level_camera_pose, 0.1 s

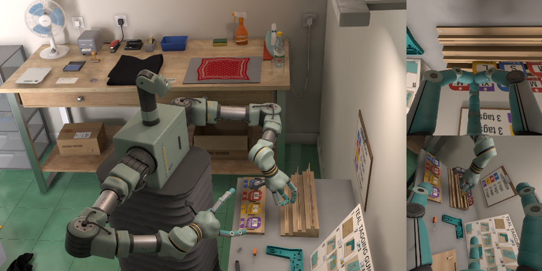R -7 1105 1211, 64 20 74, 74 -40 -54, 142, tips 0 -82 147, 71 41 147, -71 41 147. L 232 1275 1437, 43 90 -9, -32 25 92, 4, tips 0 9 133, 8 -5 133, -10 -6 146. Base. Camera 1383, -4 55 83, 100 8 0
R498776553564520574574460446142t500500500i500500500m500500500 L558819609543590491468525592004t500500500i500500500m500500500 B500500500

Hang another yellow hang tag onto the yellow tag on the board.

L567819610566575492473534590004i500500499
